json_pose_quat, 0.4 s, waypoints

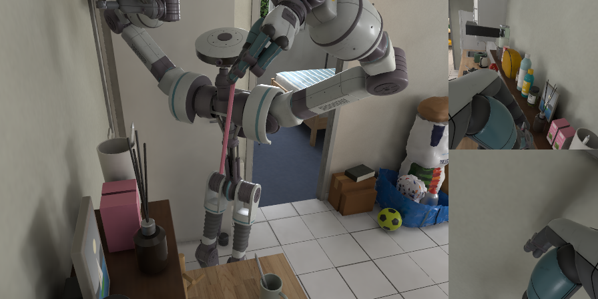R 412 -111 916, 79 60 11, 60 -80 2, 119, tips 21 -14 152, 30 130 154, 6 130 155. L 645 400 818, 50 -45 -74, -76 -64 -12, 0, tips 22 -46 153, 25 -67 155, 8 -56 80. Camera 1200 708 997, -76 -45 -47, -52 86 0
{"right": {"position": [0.412, -0.111, 0.916], "rotation": [0.229, -0.630, -0.221, -0.708], "gripper": 0.119, "thumb": [0.021, -0.014, 0.152], "index": [0.030, 0.130, 0.154], "middle": [0.006, 0.130, 0.155]}, "left": {"position": [0.645, 0.400, 0.818], "rotation": [0.100, 0.836, -0.414, 0.348], "gripper": 0.000, "thumb": [0.022, -0.046, 0.153], "index": [0.025, -0.067, 0.155], "middle": [0.008, -0.056, 0.080]}}

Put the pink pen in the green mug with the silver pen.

{"right": {"position": [0.411, -0.111, 0.916], "rotation": [0.228, -0.630, -0.220, -0.708]}, "left": {"position": [0.598, 0.401, 0.726], "rotation": [0.101, 0.835, -0.439, 0.316], "thumb": [0.024, -0.055, 0.150], "index": [0.026, -0.058, 0.152], "middle": [0.008, -0.056, 0.079]}}
